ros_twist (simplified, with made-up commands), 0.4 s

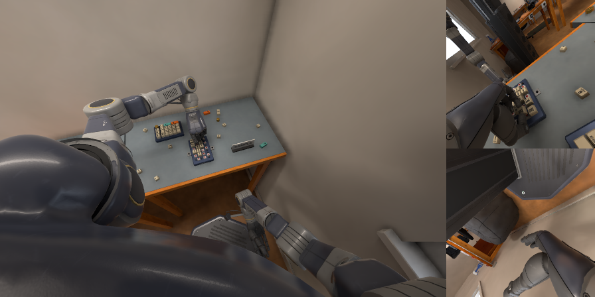R 108 -149 656, -73 -62 27, -19 -19 -96, 96, tips 15 -12 123, 21 106 124, 4 106 125, -13 107 122, -28 104 102. L 441 285 839, -6 -4 -100, 79 60 -7, 5, tips 18 -31 107, 18 -59 108, 7 -44 67, -10 -41 60, -22 -40 54. Base. Camera 98 24 1438, 48 18 -86, 34 -94 0

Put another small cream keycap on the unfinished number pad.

right_twist: {linear: {x: -0.001, y: 0.000, z: 0.000}, angular: {x: 0.00, y: 0.00, z: 0.00}}
right_gripper: {position: 0.096}
right_thumb: {thumb_x: 0.000, thumb_y: 0.000, thumb_z: 0.000}
right_index: {index_x: 0.000, index_y: 0.000, index_z: 0.000}
right_middle: {middle_x: 0.000, middle_y: 0.000, middle_z: 0.000}
right_ring: {ring_x: 0.000, ring_y: 0.000, ring_z: 0.000}
right_little: {little_x: 0.000, little_y: 0.000, little_z: 0.000}
left_twist: {linear: {x: 0.003, y: 0.000, z: -0.003}, angular: {x: 0.00, y: 0.00, z: 0.04}}
left_gripper: {position: 0.000}
left_thumb: {thumb_x: 0.000, thumb_y: 0.000, thumb_z: 0.000}
left_index: {index_x: 0.000, index_y: 0.000, index_z: 0.000}
left_middle: {middle_x: 0.000, middle_y: 0.000, middle_z: 0.000}
left_ring: {ring_x: 0.000, ring_y: 0.000, ring_z: 0.000}
left_little: {little_x: 0.000, little_y: 0.000, little_z: 0.000}
cmd_vel: {linear: {x: 0.000, y: 0.000}, angular: {z: 0.000}}
